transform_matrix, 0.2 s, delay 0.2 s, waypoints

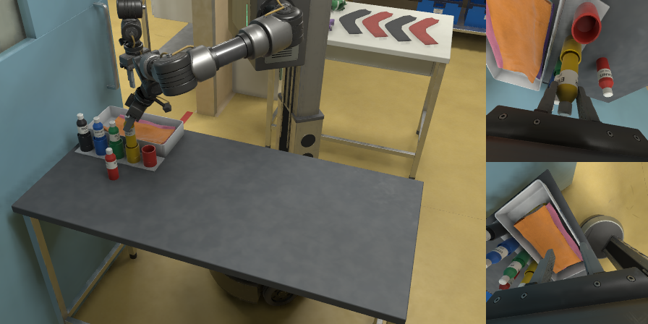R 494 -130 202, 0 0 -100, -81 -58 0, 46. L 558 90 158, 45 -22 -87, 44 90 0, 35. Base. Camera 614 1632 1142, -23 -76 -61, -96 28 1
right matrix: 0.583 -0.812 -0.004 0.494 -0.812 -0.583 0.001 -0.130 -0.003 0.003 -1.000 0.202; gripper: 0.046
left matrix: -0.779 0.442 0.446 0.558 0.382 0.897 -0.222 0.090 -0.498 -0.003 -0.867 0.158; gripper: 0.035
base: 0.000 0.000 0.000

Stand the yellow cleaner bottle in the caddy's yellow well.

right matrix: 0.583 -0.812 -0.004 0.495 -0.812 -0.583 0.001 -0.129 -0.003 0.003 -1.000 0.202
left matrix: -0.776 0.443 0.449 0.558 0.380 0.897 -0.226 0.090 -0.503 -0.005 -0.864 0.154; gripper: 0.032
base: 0.000 0.000 -0.001
